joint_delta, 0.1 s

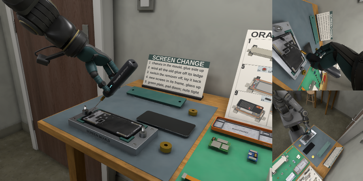R joints -15 8 22 124 -75 40 59, 457 143 128, 22 -52 -82, 92 39 0, 21, tips 12 22 104, 20 55 105, 6 55 105. Torso joints 514. Base. Camera 255 -271 286, 52 78 -34, 83 -55 2

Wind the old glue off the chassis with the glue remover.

R499505500495498502501485t501517495i499494499m499491496 B500500500
